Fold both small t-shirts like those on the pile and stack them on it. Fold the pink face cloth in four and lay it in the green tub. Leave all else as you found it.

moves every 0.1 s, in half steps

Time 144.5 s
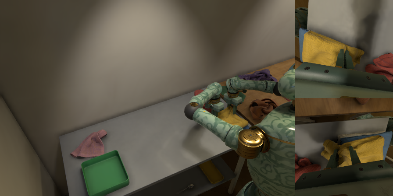C539 R628769533507598484552483417033e696724535 L598769517511597478448525582004e550704471

hold
R500498500500500500500
hold
R499498497
hold
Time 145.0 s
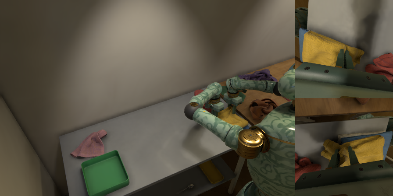C539 R628769533507599484552483416027e695723535 L598769517511597478448525582004e550704471

hold
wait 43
R500498500500500500494
hold
R500498500500500500497
hold
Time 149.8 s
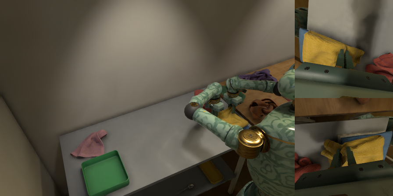C539 R628768533507598484552483416018e695723535 L598769517511597478448525582004e550704471

R500498500500500500496
hold
R500498500500500500497
hold
R501498498500500500497
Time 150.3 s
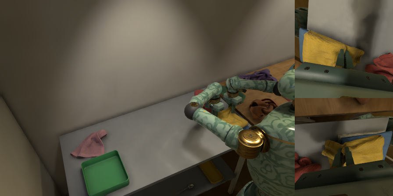C539 R628768534507598484552483417011e695723535 L598769517511597478448525582004e550704471

hold
R500498500
hold
hold
hold
R498498499
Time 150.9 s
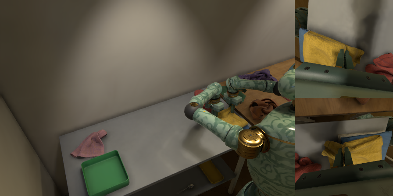C539 R628768534507598484552483417007e695723535 L598769517511597478448525582004e550704471

hold
hold
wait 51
R503486495498500499500 L502484497
R505474492495500497500 L504470493
R507468490492500495495 L505462492
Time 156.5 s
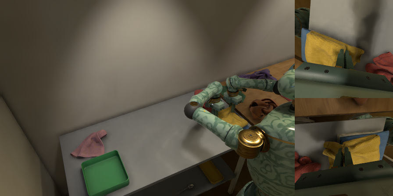C539 R628765533508598483552481417007e695721536 L598766517511597478448524582004e549702471

R508466488491500496500 L507462490
R508458484 L507456486502500501500
R513450477502500501500 L511448479504500501500
R513446473504500501500 L515446474504500501500
R514448475504500501500 L514448475503500502500
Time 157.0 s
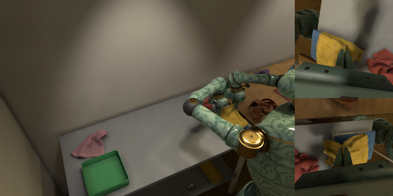C539 R630754528509598481552479417005e697712538 L601754513510598481448522582004e547694469

R507466486 L508466484
R503488495
hold
hold
hold
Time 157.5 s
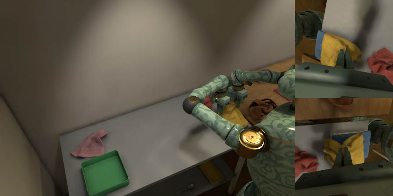C539 R631750527509598481552479417005e698708539 L602750511509598481448521583004e547691468

hold
hold
R495522508e493526496 L496518509
R490544519 L491536518
R486556525 L487546523
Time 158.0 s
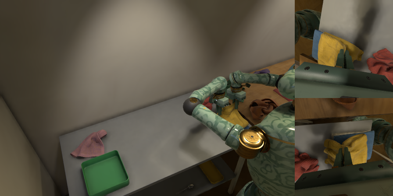C539 R630756529509598481552479417005e697713538 L600755513510598481448521583004e547694469

R487552523502500501510 L487542523
R493534514502500501507 L494528513
R496514507502500501508 L498510503
hold
R500502500500500500511
